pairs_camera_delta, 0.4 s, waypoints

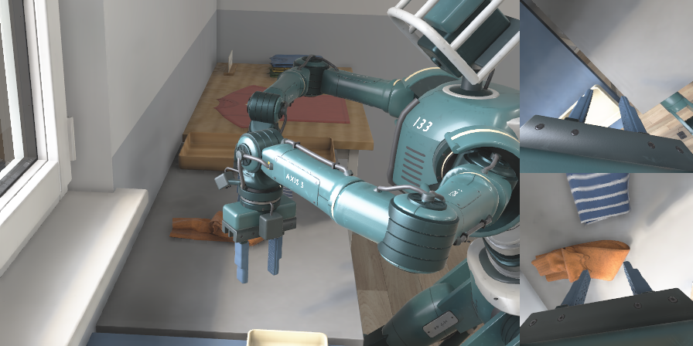R -6 59 1533, -9 92 37, 99 10 -2, 60. L -3 159 1166, -3 93 37, 86 -17 48, 48. Base. Camera 1461, 3 -93 -37

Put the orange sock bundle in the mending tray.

R: position x=+24 y=+1 z=+0 rotation rx=-0.1 ry=-0.7 rz=+1.8 | L: position x=+0 y=+1 z=+0 | base forward=+0 left=+0 turn_left=+0.0
